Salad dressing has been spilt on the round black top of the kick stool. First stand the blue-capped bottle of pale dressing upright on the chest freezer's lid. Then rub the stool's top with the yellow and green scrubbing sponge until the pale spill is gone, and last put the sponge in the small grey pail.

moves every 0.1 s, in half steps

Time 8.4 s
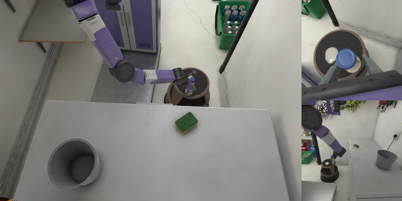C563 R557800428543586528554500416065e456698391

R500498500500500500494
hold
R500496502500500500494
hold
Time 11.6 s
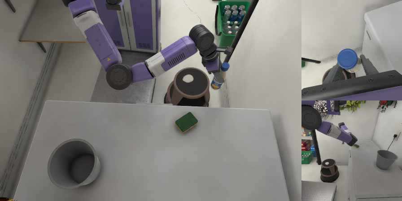C563 R575700380550586491482501402053e463667362

R508426414498530500500
R504432411498530500500
R503442406500528500500
R501450400500526500500e505468487
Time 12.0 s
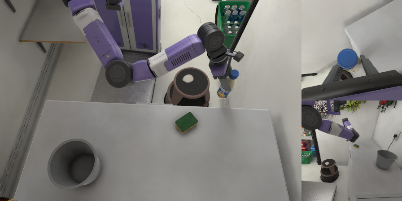C563 R577687360547586480461500408053e465657358

R497460397498524500500
R494470396499522498500
R492480393499520498500
R489492397498516500500
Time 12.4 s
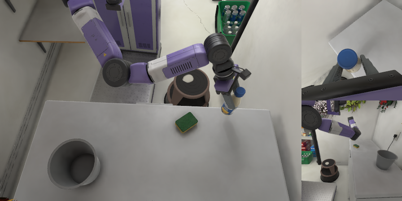C563 R575683337543586473447500415053e465651355

R490512420500510500500
R493528443500506500500
R495530470498504500500
R496522491
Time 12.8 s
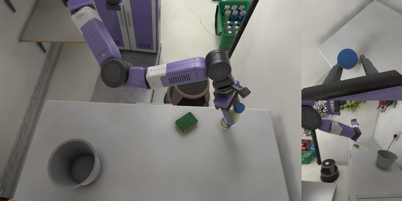C563 R574689326542586471443500418053e464651354

R498508501
R500498502
hold
hold
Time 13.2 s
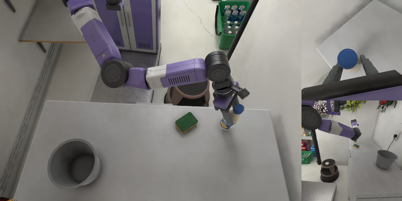C563 R574690326542586471443500418053e463652355

hold
hold
R497494503
hold
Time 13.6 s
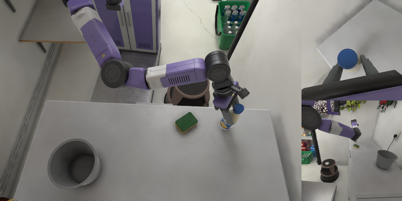C563 R574690326542586471443500418053e463652355

hold
hold
R498500501
R498508501
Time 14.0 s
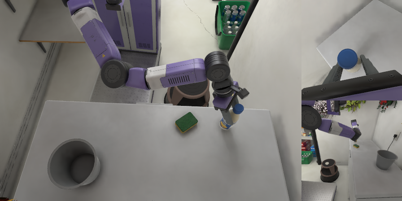C563 R574691326542586471443500418053e463652355

R498516501
R500520502
R500516502
R499512504500500500533
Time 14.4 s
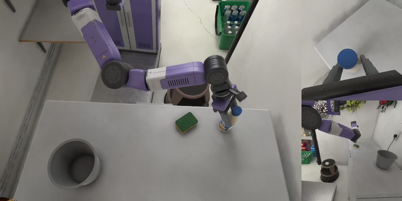C563 R574696326542586470443500418053e463655355

R498506501
hold
hold
hold
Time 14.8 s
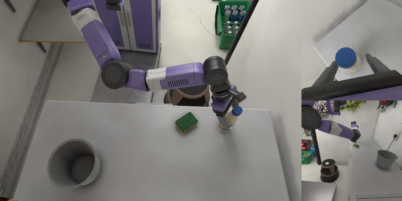C563 R574697326542586471443500418086e463655356

hold
hold
R493488504
R488476509
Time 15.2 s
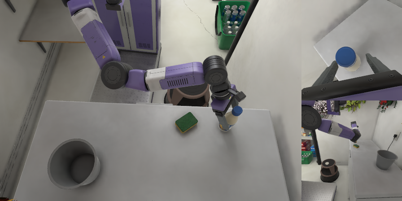C563 R574695326542586471443500418086e462655355

R480456516
R470442522e484494490
R462440524
R457450525502502500504
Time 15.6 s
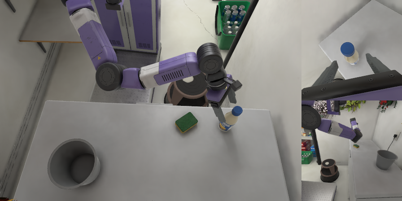C563 R567684331542586470443500418086e458654353

R456480521503506503500
R453512516505510505511
R438536512506518508500
R420544508510526511506
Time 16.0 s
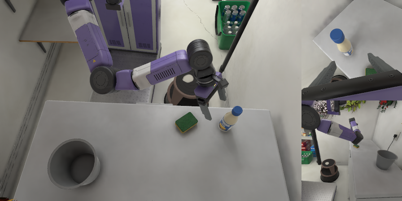C563 R555688334536588470434501425103e452658352

R406544505512532511500e451514489
R403542500511532513505e442490476
R410534498510526511500e442486476
R423526496508520508500e447484479
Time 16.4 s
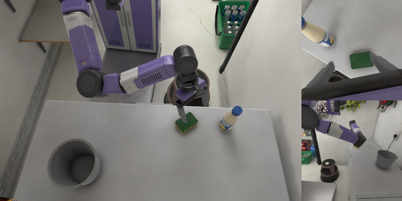C563 R536697334523593471420501440108e440659348

R445516497507512506500e462490487
R466508498503506505500
R484502500501502502500
hold
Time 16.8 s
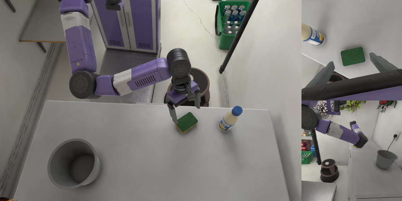C563 R529699333519594472417500444108e434658347

hold
hold
hold
R500506498
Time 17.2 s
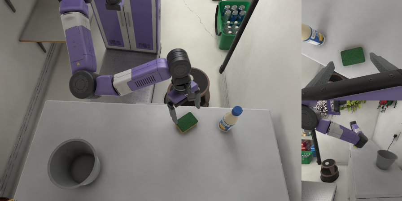C563 R529699333519594472417500444108e434658347

R501518496
R501530494
R504538493
R504544493
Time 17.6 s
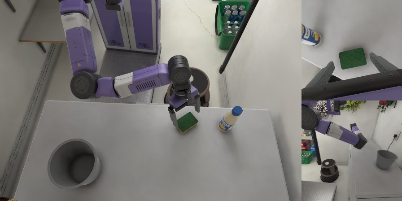C563 R530706332519594472417500444108e434661348

R504542493
R501532494
R503522497
R500510498
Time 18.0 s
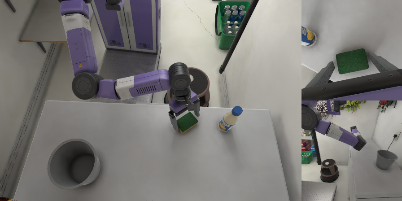C563 R531714330519594472417500444108e434664349

hold
hold
R498496501500500500482
hold
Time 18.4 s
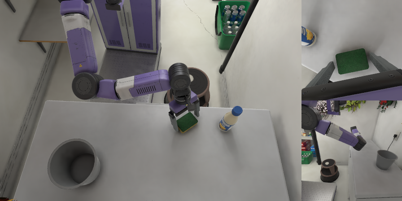C563 R531714330519594472417500444096e434664349

hold
hold
R500498500500500500490
hold
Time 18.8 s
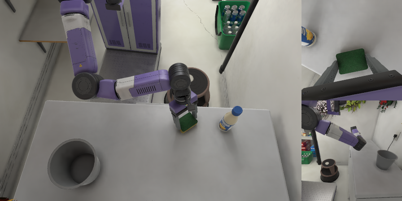C563 R531714330519594472417500444081e434664349

R500498502
R500498502498500500494
hold
hold
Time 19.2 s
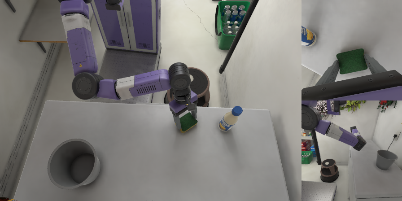C563 R531714330519594471417500444076e434664349

R498498501500500500494
hold
R500500500
R500500500
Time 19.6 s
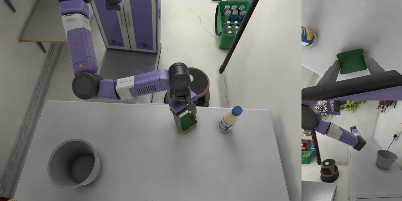C563 R531715330519594471417500444071e434664349

R500498502
R500488502
R500476502
R500456508
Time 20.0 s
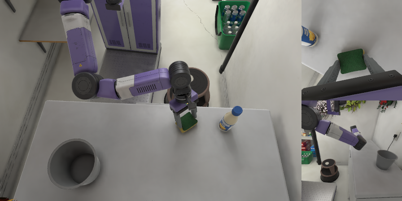C563 R531711330519594471417500444071e434663349

R504440519
R508440535
R511448542
R508464537
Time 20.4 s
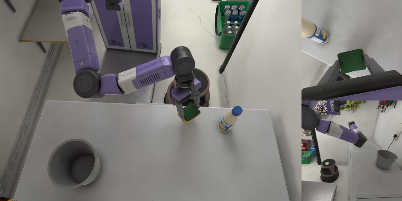C563 R533700338519594471417500444071e438658347

R505478524e509484496
R501490513e503486495
hold
hold
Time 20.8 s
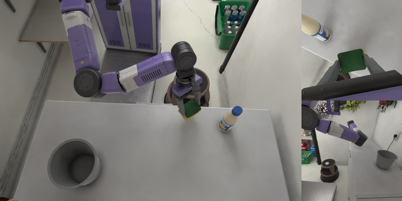C563 R533698340519594471417500444071e439656347

hold
R502496511
R507496524500498500500
R512498546500492500500e514498503
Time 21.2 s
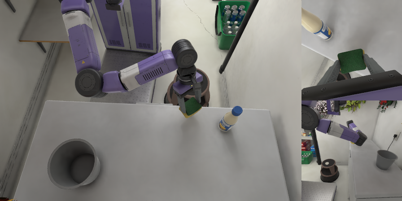C563 R535698343519594472418500443071e440656347

R516502565500488500500e517482498
R518512582500484500500e522488501
R521524595502480500500
R520538599502476500500
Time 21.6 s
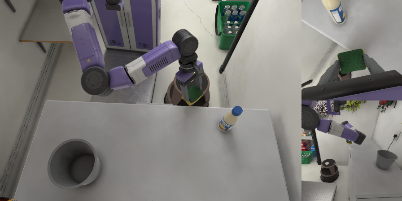C563 R539702359522594474425500434071e445655348

R518546597500474498500
R517552594500472498500
R515558592500470500500
R515562586500470500500
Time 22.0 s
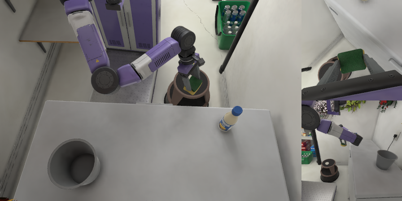C563 R543715382528594480443500418071e450661353

R511566585500470500500
R510570582500468500500
R510572580500468500500
R509574576502470499500
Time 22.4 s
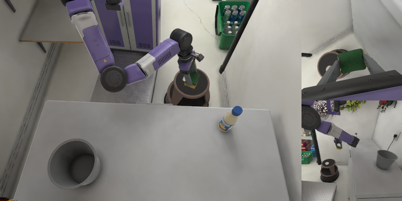C563 R546732400531594487463499407071e455668358

R509576576502470499500
R507576574500470500500
R505576573500470500500
R505578573500472498500
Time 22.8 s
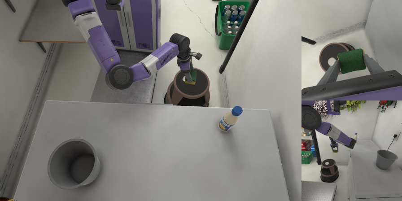C563 R548747414533594494482500402071e459675365

R507578574500474498500
R505576573500474500500
R506576571500476500500
R506578571500478498500
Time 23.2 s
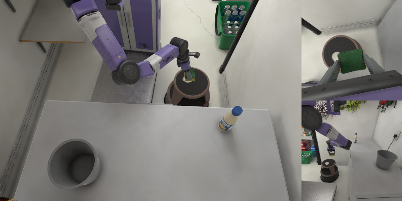C563 R550765430533594500502500400071e464681375

R506578571500480498500
R505580567500482498500
R504580561500484498500
R502576544500490500500
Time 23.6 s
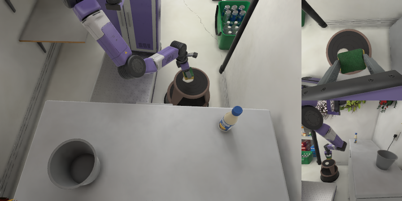C563 R551785445533594505517500401071e469688387

R502566525
R502546511
R499526504
R500510500
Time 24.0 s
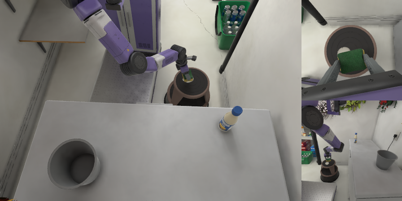C563 R551795447533594506517500402071e471691395

hold
hold
R498498500
R498508500e503506497
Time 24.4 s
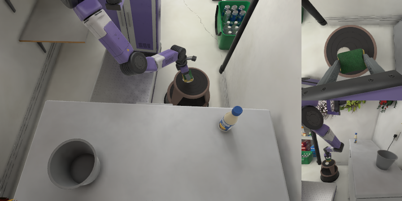C563 R551795447533594506517500402071e471692395

R498524500e503522497
R500538502e500538498
R500544500e500544500
R500542500e500544500
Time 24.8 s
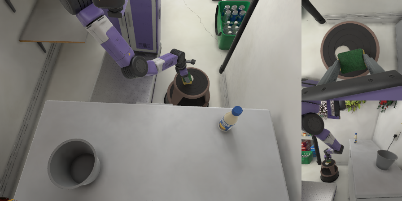C563 R551805447533594506517500402071e471699395

R500534500e499540496
R500520500e499526496
R500504500
hold
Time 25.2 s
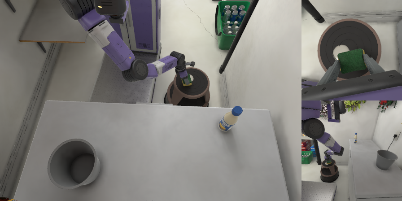C563 R551809447533594506517500402071e471705394

hold
hold
hold
R500510500
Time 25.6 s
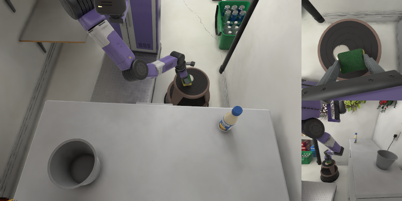C563 R552809447533594506517500402071e471704395

R502522500
R501532502
R501536504
R499528514
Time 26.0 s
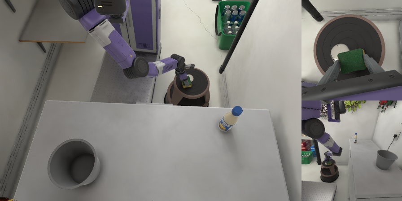C563 R552816448533594506517500402071e472706399

R496514528
R491504547
R487500565
R488500569
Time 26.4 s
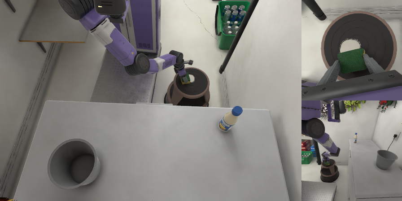C563 R550818459533594505517499402071e473708406

R494498562
R510498545
R528498523
R529498490
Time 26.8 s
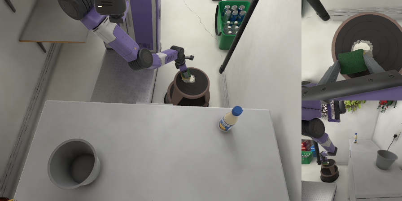C563 R554818466533594505517499402071e477708414

R521498462
R519496443
R516498432
R517498438
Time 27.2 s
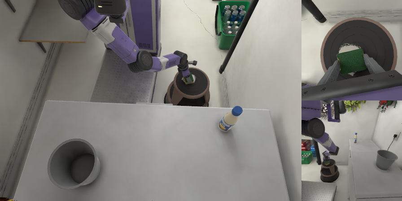C563 R557818454533594506518500402071e477707409

R519498453
R527498480
R531498509
R518498537
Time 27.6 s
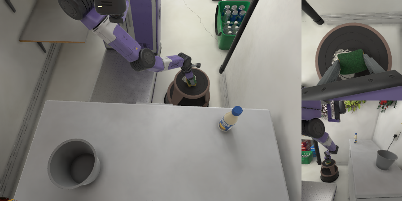C563 R563818452533594506517500402071e480704411

R499498557500500498500
R488498569e510500535
R488498569
R502498554
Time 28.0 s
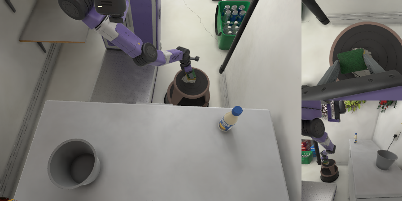C563 R562818466534594506517500402071e483704419

R516500537
R526498510
R527496482
R523496454
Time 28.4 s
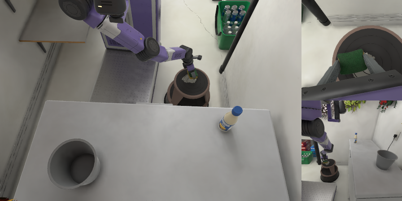C563 R567818466534594506518500402071e486702426

R517498438
R512498433
R510496439
R504482456
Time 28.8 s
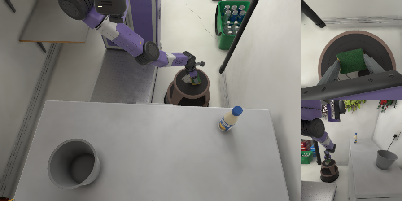C563 R569817453534594506518500402071e485702419

R494466472
R480452473
R464444461
R452446444
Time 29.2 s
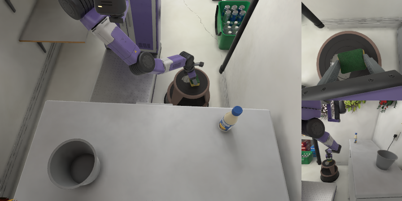C563 R564807445534594506517500402071e480701402

R442452433
R440460433
R446466440e447488426
R461476456
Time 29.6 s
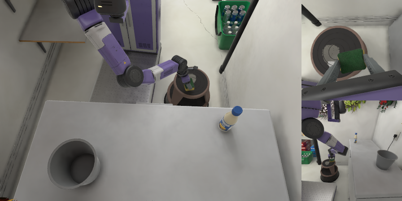C563 R552799431534594506517500402071e466701383

R475484474
R488492489
hold
R498498500
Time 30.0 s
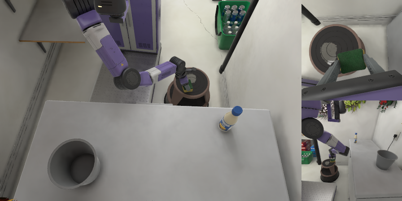C563 R550798429534594506517500402071e463700379

hold
hold
hold
R500498500
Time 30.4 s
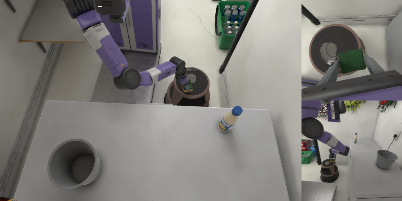C563 R550798429534594506517500402071e463700379

hold
R500498500
hold
hold
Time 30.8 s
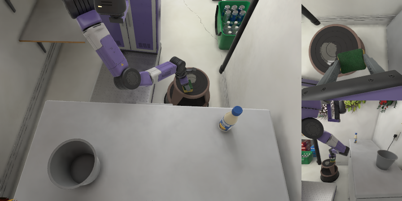C563 R550798428534594506517500402071e463700379

R496488499500502502500
R493474494
R489454487501506504500
R481436483502510509500
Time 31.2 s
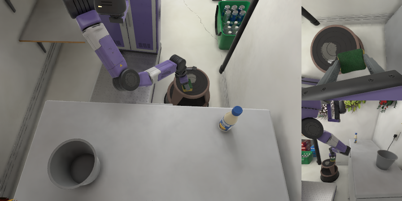C563 R548791427531595505514501401071e462698377

R475416476501516513500
R468404470502520517500
R465400467503524521500
R463400465503526523500
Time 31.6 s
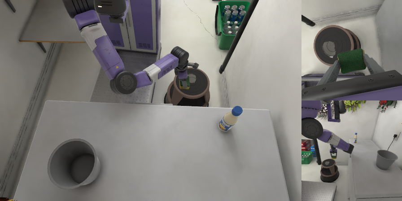C563 R541771420520598503498504400071e460691368

R460402462502528525500
R458404461502528525500
R454406459502528525500
R453408454502528525500
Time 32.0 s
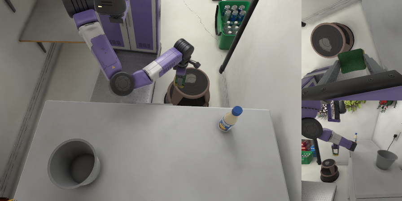C563 R532751411503600503476503403071e460682361

R450410451502526525500
R448412449503524521500e485452466
R449414447502520517500e478430454
R447416445499518512500e470410446
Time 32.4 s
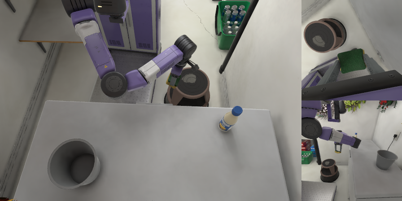C563 R521732399490599505460501408071e456671353

R446422440498520508500e455412448
R445424438498522501500e438434457
R445428436496526499500e431432461
R443432435494528499500e424424464
